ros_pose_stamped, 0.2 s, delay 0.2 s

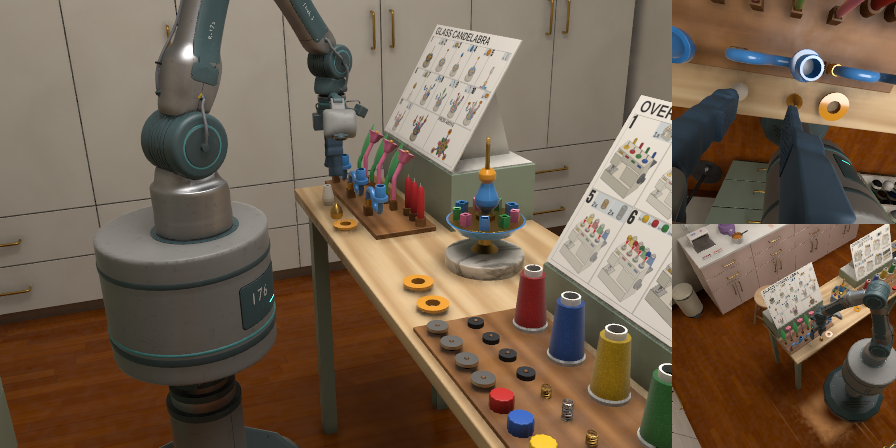R 206 345 868, 1 -2 -100, 46 -89 2, 50. Base. Camera 738 -1107 1330, -32 88 -36, 94 33 -5
pose: {position: {x: 0.2059, y: 0.3452, z: 0.8684}, orientation: {x: 0.972, y: 0.234, z: 0.003, w: 0.010}}
gripper: {position: 0.0498}
base: {forward: 0.0000, left: 0.0000, turn_left: 0.000}

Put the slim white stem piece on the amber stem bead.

pose: {position: {x: 0.1696, y: 0.3921, z: 0.8360}, orientation: {x: 0.969, y: 0.247, z: -0.001, w: 0.005}}
